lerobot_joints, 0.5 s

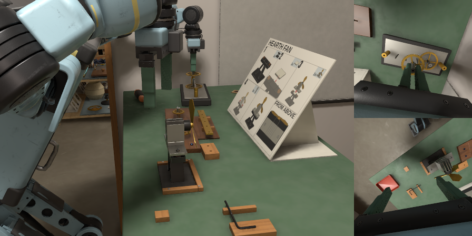R joints 5 109 61 124 -56 106 -108, 345 -342 255, 0 0 -100, 34 94 0, 110. L joints 139 61 -100 85 98 -96 18, 547 428 130, 0 0 -100, 11 99 0, 11. Torso joints 338. Base. Camera 295 -997 440, 12 93 -34, 99 -13 -2
{"right_j1.pos": 5.2, "right_j2.pos": 109.0, "right_j3.pos": 61.2, "right_j4.pos": 123.7, "right_j5.pos": -55.9, "right_j6.pos": 105.9, "right_j7.pos": -107.7, "right_grip.pos": 100, "left_j1.pos": 139.1, "left_j2.pos": 60.7, "left_j3.pos": -99.6, "left_j4.pos": 85.3, "left_j5.pos": 98.2, "left_j6.pos": -96.3, "left_j7.pos": 17.8, "left_grip.pos": 10, "t1.pos": 337.6, "forward.pos": 0.0, "left.pos": 0.0, "turn_left.pos": 0.0}

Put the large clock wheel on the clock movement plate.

{"right_j1.pos": 5.3, "right_j2.pos": 109.1, "right_j3.pos": 61.3, "right_j4.pos": 123.5, "right_j5.pos": -55.7, "right_j6.pos": 106.1, "right_j7.pos": -107.7, "right_grip.pos": 100, "left_j1.pos": 138.4, "left_j2.pos": 60.6, "left_j3.pos": -101.0, "left_j4.pos": 82.5, "left_j5.pos": 97.4, "left_j6.pos": -94.5, "left_j7.pos": 14.9, "left_grip.pos": 0, "t1.pos": 336.5, "forward.pos": 0.0, "left.pos": -0.1, "turn_left.pos": 0.0}
